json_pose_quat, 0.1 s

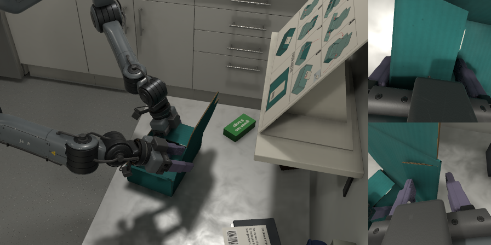R 535 -78 154, 58 64 -50, 74 -67 0, 55. L 419 77 19, 32 3 -95, 6 -100 -1, 93. Base. Camera 879 -753 990, -33 65 -68, 89 46 1
{"right": {"position": [0.535, -0.078, 0.154], "rotation": [0.204, -0.792, -0.351, -0.456], "gripper": 0.055}, "left": {"position": [0.419, 0.077, 0.019], "rotation": [0.010, -0.986, -0.027, -0.163], "gripper": 0.093}, "base": [0.000, 0.000, 0.000]}

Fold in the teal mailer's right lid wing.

{"right": {"position": [0.505, -0.092, 0.153], "rotation": [0.203, -0.793, -0.350, -0.456]}, "left": {"position": [0.412, 0.076, 0.006], "rotation": [0.029, -0.987, -0.019, -0.154], "gripper": 0.094}}
